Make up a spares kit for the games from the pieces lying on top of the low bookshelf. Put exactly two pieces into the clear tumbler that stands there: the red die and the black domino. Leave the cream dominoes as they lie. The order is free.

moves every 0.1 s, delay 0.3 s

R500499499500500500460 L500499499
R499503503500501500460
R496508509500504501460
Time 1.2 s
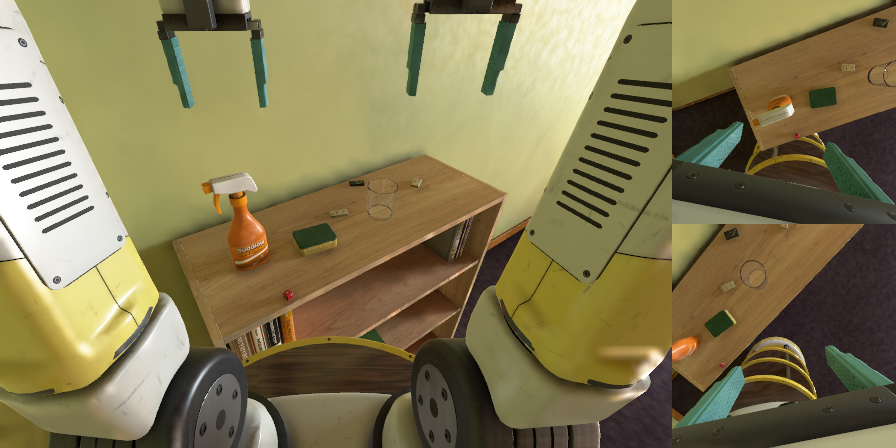C537 R543536382500600500600500503110e549484296 L453541383500600500600500503110e444484296

R493516519499508502500
R490525529498513503460
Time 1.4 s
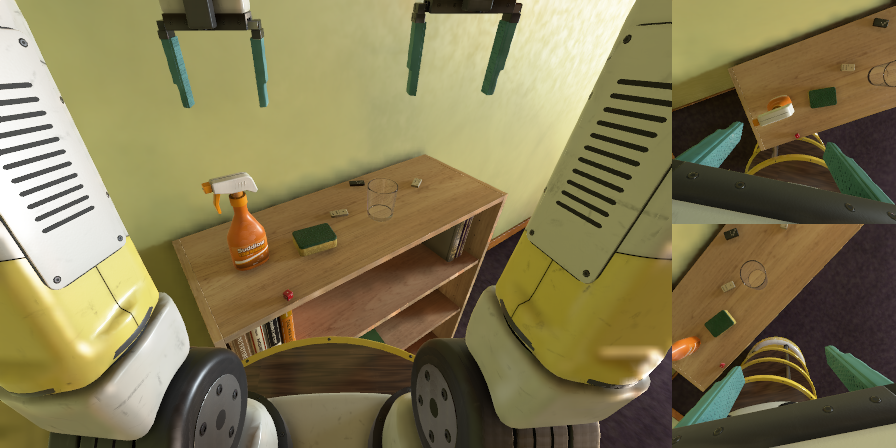C537 R543537383500600500600500502110e549484296 L453541383500600500600500503110e444484296

R488531536498517504464
R488532537498518504500
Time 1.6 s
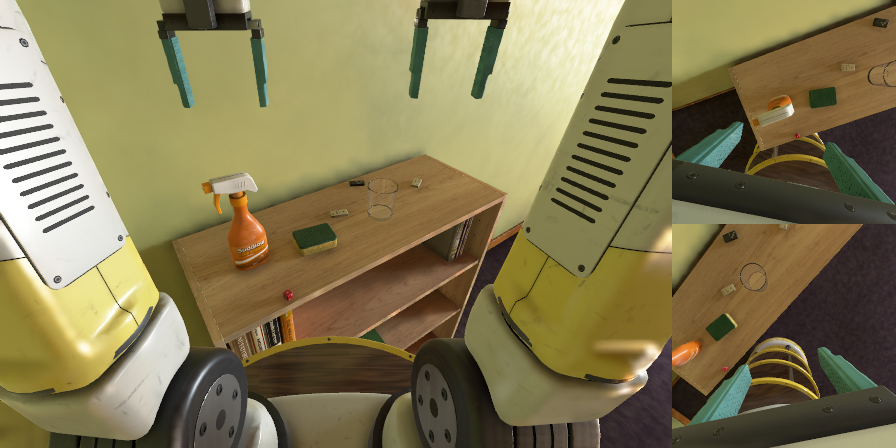C537 R541540387499600499600501496071e549484301 L453541383500600500600500503110e444484296

R488532537498518504500
R487532538498518505500
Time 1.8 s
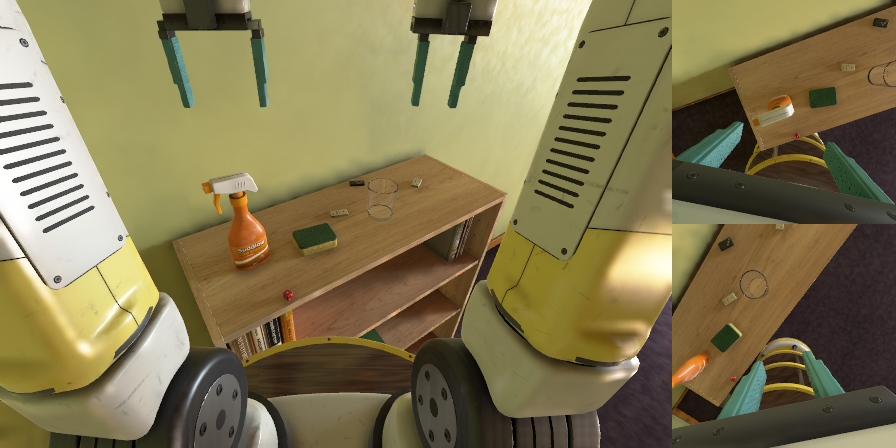C537 R539547395495600497599504484035e548486309 L453541383500600500600500503110e444484296

R487531538498518505500 L500500498
R488531538498518504500
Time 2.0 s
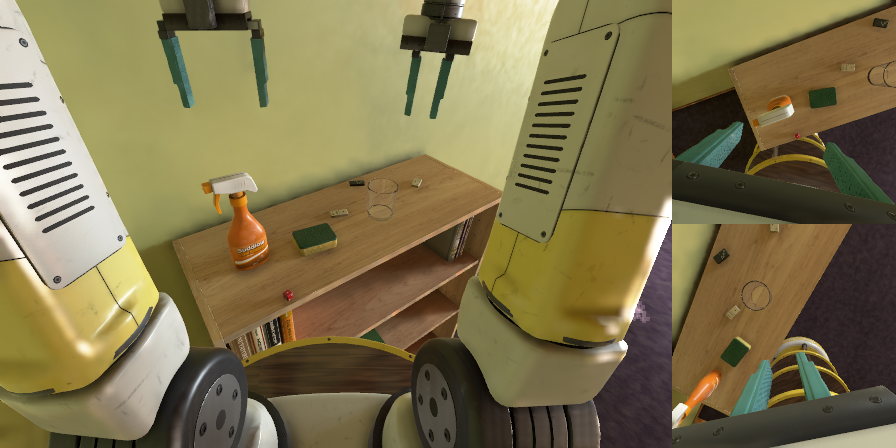C537 R536554404492600496595506470035e547489318 L453541383500600500600500503110e444484296

R488532538498518504500
R487533538499518504500
